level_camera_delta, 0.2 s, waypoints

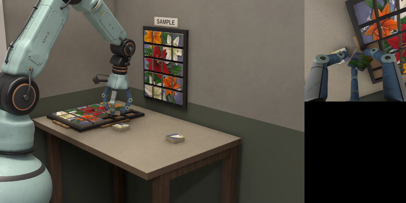R -154 471 1652, -16 99 1, 14 1 99, 48, tips 0 -28 145, 30 15 146, -31 15 146. Base. Camera 542, 0 26 97, 100 1 0

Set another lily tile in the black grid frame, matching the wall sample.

R492502521508458503485t500500500i492499498m508498498
